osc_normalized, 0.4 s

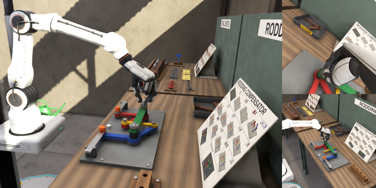R 660 38 975, 0 0 -100, 100 -4 0, 10, tips 21 51 176, 33 83 178, 9 82 178, -15 60 80, -31 60 72. Base. Camera 794 -997 1341, -13 94 -31, 99 14 2

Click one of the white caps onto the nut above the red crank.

[-0.001, 0.001, -0.024, 0.000, 0.000, 0.000, 1.00, 0.018, 0.161, -0.076, -0.010, -0.080, -0.030, -0.006, -0.082, -0.047, 0.003, 0.006, 0.005, 0.000, 0.000, 0.000, 0.000, 0.000, 0.000]
